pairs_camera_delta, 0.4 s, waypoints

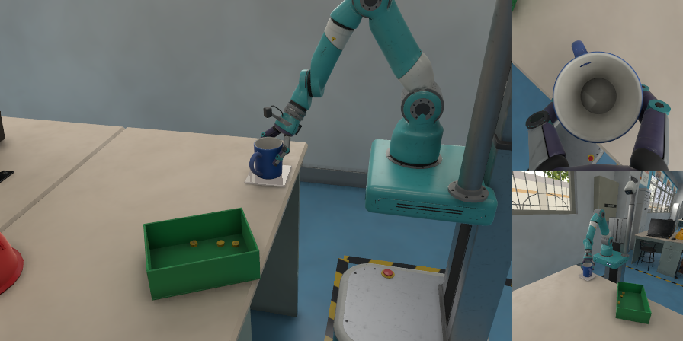R 35 -43 1296, -51 85 16, -48 -43 76, 69, tips 0 -42 122, 10 41 123, -10 42 123. Camera 1429, -3 -87 -49

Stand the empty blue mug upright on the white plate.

position x=+0 y=+1 z=+0 rotation rx=+0.1 ry=+0.0 rz=+0.0 grip=+16 thumb thumb_x=+0 thumb_y=-11 thumb_z=+0 index index_x=+0 index_y=+10 index_z=+0 middle middle_x=+0 middle_y=+10 middle_z=+0
